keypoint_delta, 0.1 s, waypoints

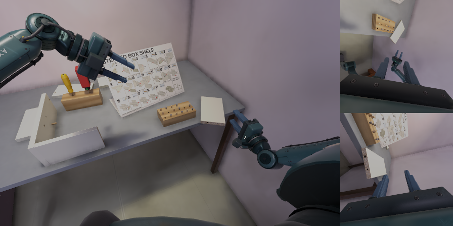R 273 461 484, -27 1 96, -1 -100 1, 44. L -134 235 448, 74 62 27, 56 -79 25, 40. Base. Head -22 42. Camera 578, 0 67 74, 100 0 0

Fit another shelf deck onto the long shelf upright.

R492580529499500500499500500 L501499500498503500497502500 B500500500 E501498
